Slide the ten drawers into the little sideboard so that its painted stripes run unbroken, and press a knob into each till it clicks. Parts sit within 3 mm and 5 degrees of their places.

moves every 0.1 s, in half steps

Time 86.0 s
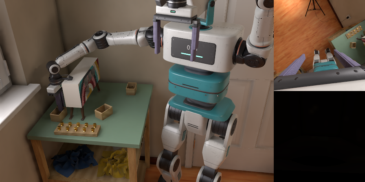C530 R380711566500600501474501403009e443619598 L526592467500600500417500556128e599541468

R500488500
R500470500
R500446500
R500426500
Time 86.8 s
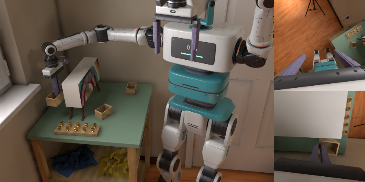C530 R379681566500600500474500403009e444611604 L526593467500600500417500556128e599541468

R502370500
R504374498e491482485
R515390489500502500500e493482484
R532410476500504500500e497486490
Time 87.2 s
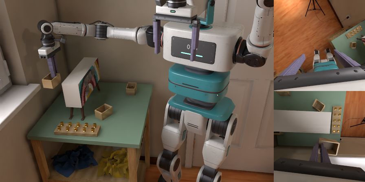C530 R381654565499600500473500404009e444607602 L526592467500600500417500556128e599540468

R559444458500506498500e502494506
R584470444500510498500
R599490434500512498500
R607498428500512498500
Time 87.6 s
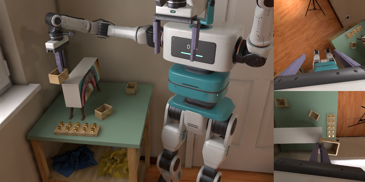C530 R397646554498600500467500406009e445606606 L526593467500600500417500556128e599540468

R611502426500512496500
R611504426498512496500
R608516436498512496500
R599532453500512496500
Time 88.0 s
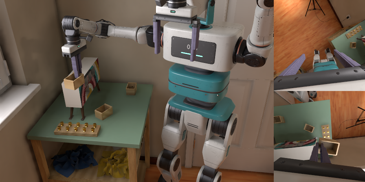C530 R418646541498600501460500409009e445607605 L526593467500600500417500556128e599540468

R587558478500512496500
R576584498498514496500
R567602515498514498500e528494548
R562612525498512498500e528494548
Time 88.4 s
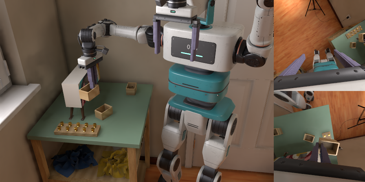C530 R438663539499600501450500414009e449606612 L526593467500600500417500556128e599541468

R560614530498512498500e527492542
R560612532500512498500e520490531
R559612532500512498500e513494519
R556610530500512498500
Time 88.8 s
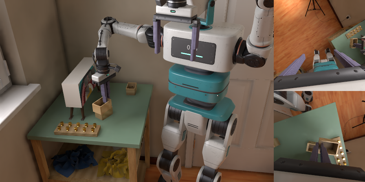C530 R450688545500600501442500419009e453605618 L526592467500600500417500556128e599541468

R548598525498510500500
R538580519498508500500
R523560512
R510542505
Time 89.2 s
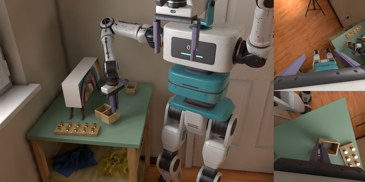C530 R459707550500600500437500422009e452606617 L526592467500600500417500556128e599541468

R502526502
R500516500500500500517
hold
hold
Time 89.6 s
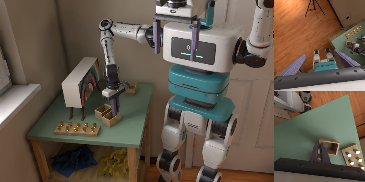C530 R459711550500600500437500422009e451608615 L526592467500600500417500556128e599541468

hold
hold
hold
R500496500
R500478500
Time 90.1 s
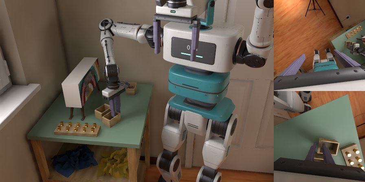C530 R459711550500600500437500422026e451607616 L526593467500600500417500556128e599541468

R500460500
R500450500
R500452500
R500472500
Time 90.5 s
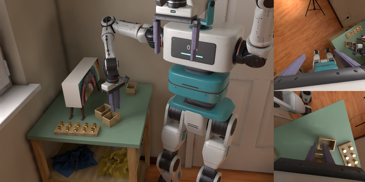C530 R459702550500600500437500422026e454604619 L526592467500600500417500556128e599541468

hold
R500500500
hold
R500498500
R500488500
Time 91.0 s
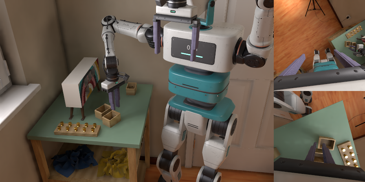C530 R459699550500600500437500422026e454604619 L526593467500600500417500556128e599541468

R498474500500502500500
R492454501500510500500
R482436501498522498500e522494524
R466422506496542494500
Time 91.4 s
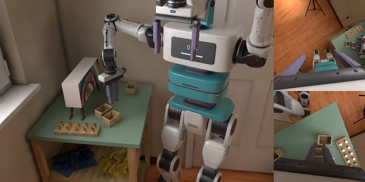C530 R456688550501600498428500431026e457602623 L526592467500600500417500556128e599541468

R451414510495562490500
R435410511495580484500
R425408512497592482500
R423408516499596480500
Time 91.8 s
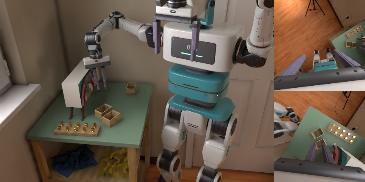C530 R442668553509599492401508485026e462601628 L526593467500600500417500556128e599541468

R423414522501596480500
R425428538505596484500e498502498
R428446555509596487500e504500504
R434466579512596493500e519496517
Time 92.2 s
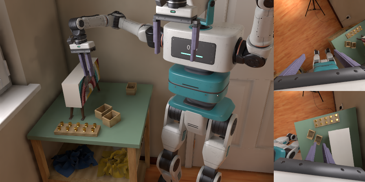C530 R426653562513598487418518554026e463601629 L526593467500600500417500556128e599541468

R437484599514596499500e532484524
R438492609514596501500e536480525
R440494611514596503500e534482522
R440496611510596503500e532484520
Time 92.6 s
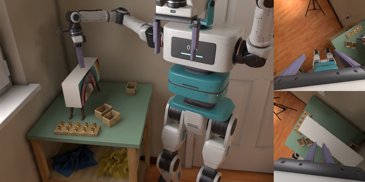C530 R412651586504599490476511597026e470597634 L526593467500600500417500556128e599541468

R440496613508596505500e525484514
R448496616506596504500e523488512
R459500617506596502500
R471502618504596498500
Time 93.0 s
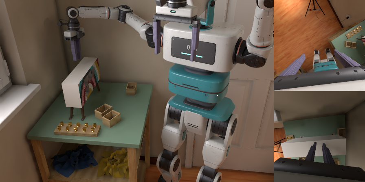C530 R402651611497600494548507588026e475594636 L526593467500600500417500556128e599541468

R481504622504596496500
R487504623504598496500
R489506621504598496500
R491510617504594496500
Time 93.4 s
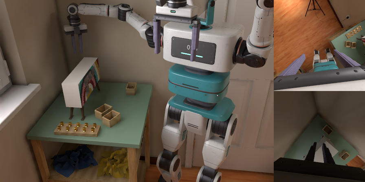C530 R399651635498600497591503540026e475592636 L526592467500600500417500556128e599541468

R492520609506586496500
R493540589506570498500
R495564563504550498500
R495590534502528500500
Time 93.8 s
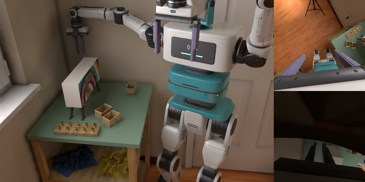C530 R398663656500600500599500485026e470596633 L526592467500600500417500556128e599541468

R495612514502510500500
R498620502
R498616500502500502500
R500602498
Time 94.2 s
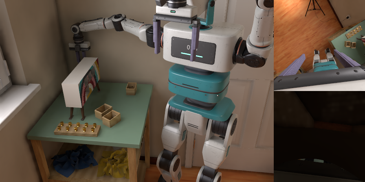C530 R397688656500600500598500482026e468605633 L526592467500600500417500556128e599541468

R500584500
R500558500
R500534500
R500514502
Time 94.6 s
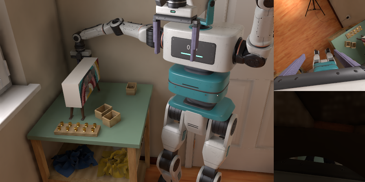C530 R398700657500600501598500482026e465611631 L526592467500600500417500556128e599541468

hold
hold
R500510498
R500524498
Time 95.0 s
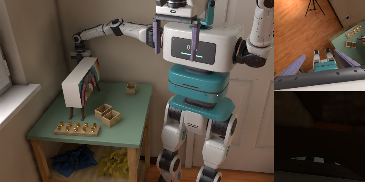C530 R397701656500600501598500482026e465611631 L526592467500600500417500556128e599541468

R500538498500498498500
R498546500
R496540498498498500500
R498526500498498500474
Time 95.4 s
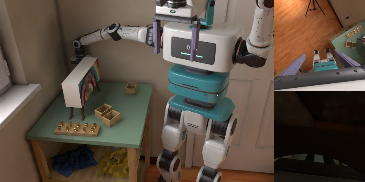C530 R397710656500600499599499484026e461617627 L526593467500600500417500556128e599541468

R500512500500500500500
hold
hold
hold
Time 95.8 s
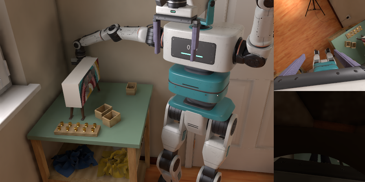C530 R397711656501600500599499484010e461618626 L526592467500600500417500556128e599541468

hold
R500498500
R500488500
R500474500
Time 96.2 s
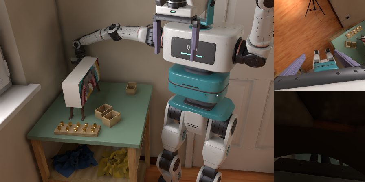C530 R397709656500600500599500484009e461617627 L526593467500600500417500556128e599541468

R500452500
R500430500
R502408500e526462526
R502394500
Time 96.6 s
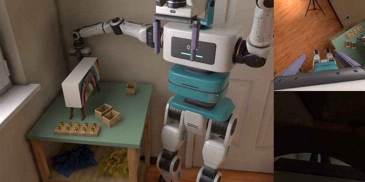C530 R397692656500600500599500484009e465610631 L526593467500600500417500556128e599541468

R500384500
R500378500
R500374498
R500374498500498500500
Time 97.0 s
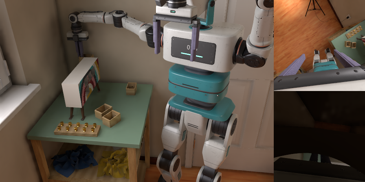C530 R397665656500600500599500484009e468600633 L526593467500600500417500556128e599541468

R501384486500490500500
R504398468498478498500
R505418437498458498500
R505436411496440500500
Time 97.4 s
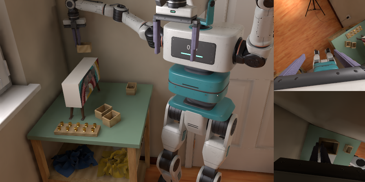C530 R397646649500600500600500502009e469592632 L526593467500600500417500556128e599541468

R508450393496426500500
R507458381496418498500e510478497
R507464375494414498500e501464488
R511466375494414500500e499462486
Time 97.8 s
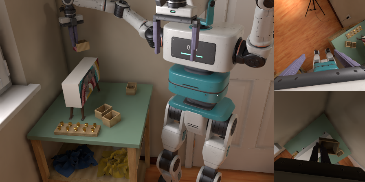C530 R399635621501600498577501564009e471586632 L526593467500600500417500556128e599541468

R517474376494418500500e497472486
R521484376496422500500e493472482
R529500378500426498500e489484485
R537512379502430498500e481500485
